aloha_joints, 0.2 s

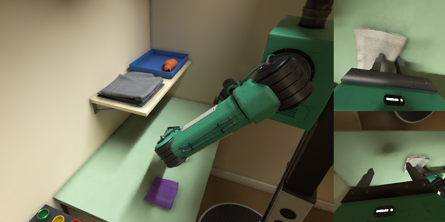R joints -13 35 -24 125 20 -82 17, 371 -240 195, 25 8 -96, -34 94 -1, 96. L joints 42 18 -93 70 58 -45 62, 482 8 20, 2 -30 -95, -5 95 -30, 38. Torso joints 939. Base. Camera 63 836 953, 43 -71 -56, -85 -53 2
[0.732, 0.308, -1.621, 1.225, 1.004, -0.787, 1.088, 0.34, -0.220, 0.609, -0.411, 2.187, 0.354, -1.430, 0.298, 0.87, 0.939, 0.000, 0.000, 0.000]

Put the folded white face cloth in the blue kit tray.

[0.722, 0.315, -1.611, 1.223, 1.019, -0.754, 1.063, 0.29, -0.219, 0.609, -0.410, 2.187, 0.355, -1.430, 0.297, 0.87, 0.939, 0.000, 0.000, 0.000]
